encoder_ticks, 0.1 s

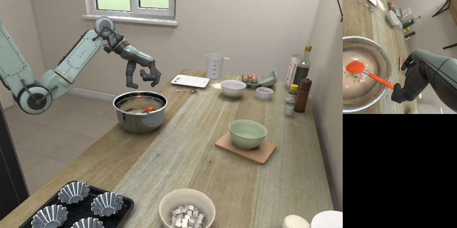R joints -62 10 121 -31 -97 -2, 409 374 983, 28 -30 -91, 74 68 0, 31, tips 21 22 132, 21 91 133, 8 53 90, -13 48 79. Torso joints 684. Camera 842 -465 1355, -32 83 -46, 93 37 2
1344,2165,3421,1695,942,2020,31,21,22,132,21,91,133,8,53,90,-13,48,79,684

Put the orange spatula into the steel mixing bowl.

1339,2202,3444,1686,884,1991,44,19,12,147,19,101,149,8,53,89,-13,48,80,684
